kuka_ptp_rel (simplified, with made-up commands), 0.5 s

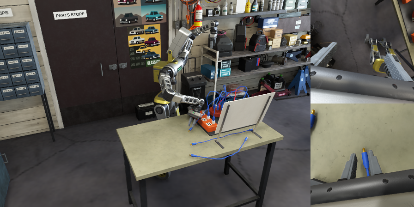R joints 74 63 -101 107 64 -98 -22, 357 -394 50, -17 -48 -86, -95 33 1, 26. L joints -4 134 34 83 135 -115 19, 325 359 522, 0 0 -100, 0 -100 0, 110. Torso joints 478. Base. Camera 864 -2093 1151, -39 80 -45, 91 42 -4

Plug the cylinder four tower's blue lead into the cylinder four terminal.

R: PTP_REL {A1 -2.94, A2 -0.89, A3 -0.60, A4 -1.69, A5 -1.68, A6 4.07, A7 0.58}
L: PTP_REL {A1 0.05, A2 -0.02, A3 0.00, A4 0.05, A5 0.01, A6 -0.01, A7 0.03}
